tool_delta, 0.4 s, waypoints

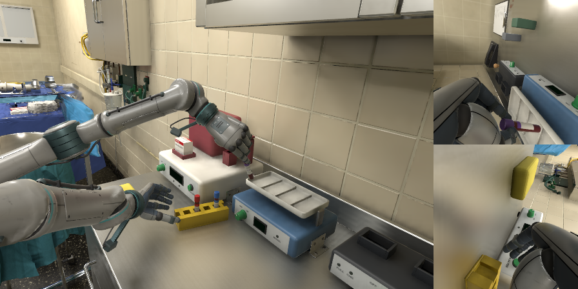R -110 429 625, 79 50 36, -45 7 89, 66, tips 15 7 122, 21 88 123, 4 88 123, -13 88 119, -28 88 104. L 82 272 653, 59 73 35, -50 -2 87, 0, tips 15 -39 121, 16 -62 122, 7 -33 70, -8 -29 64, -17 -31 56. Camera 479, 1 34 94, 100 -4 0

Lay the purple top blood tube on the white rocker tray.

R484479420501500500509t500495500i500504499m500504500r500505500l500505498 L453465561494478491500t501489495i502511497m500500499r500500499l500500501
